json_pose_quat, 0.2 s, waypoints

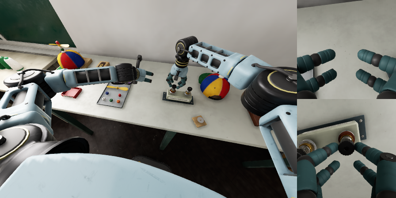R 570 -5 111, 0 0 -100, 10 100 0, 25, tips 19 -20 131, 19 20 131, -19 21 131, -19 -20 131. L 563 188 135, 76 -8 -65, -10 -100 0, 30, tips 19 23 109, 19 -23 109, -19 -23 109, -19 23 109. Base. Head 17 54. Camera 124 23 541, 55 17 -81, 30 -96 0
{"right": {"position": [0.570, -0.005, 0.111], "rotation": [0.000, -0.049, -0.999, 0.002], "gripper": 0.025, "thumb": [0.019, -0.020, 0.131], "index": [0.019, 0.020, 0.131], "middle": [-0.019, 0.021, 0.131], "ring": [-0.019, -0.020, 0.131]}, "left": {"position": [0.563, 0.188, 0.135], "rotation": [0.023, 0.907, -0.044, 0.418], "gripper": 0.030, "thumb": [0.019, 0.023, 0.109], "index": [0.019, -0.023, 0.109], "middle": [-0.019, -0.023, 0.109], "ring": [-0.019, 0.023, 0.109]}, "base": [0.000, 0.000, 0.000], "head": [0.301, 0.948]}

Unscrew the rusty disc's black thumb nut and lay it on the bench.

{"right": {"position": [0.568, -0.011, 0.111], "rotation": [0.001, -0.217, -0.976, 0.002], "thumb": [0.019, -0.021, 0.131], "middle": [-0.019, 0.017, 0.131], "ring": [-0.019, -0.016, 0.131]}, "left": {"rotation": [0.022, 0.907, -0.044, 0.418], "index": [0.019, -0.024, 0.109], "middle": [-0.019, -0.024, 0.109], "ring": [-0.019, 0.024, 0.109]}, "head": [0.299, 0.945]}
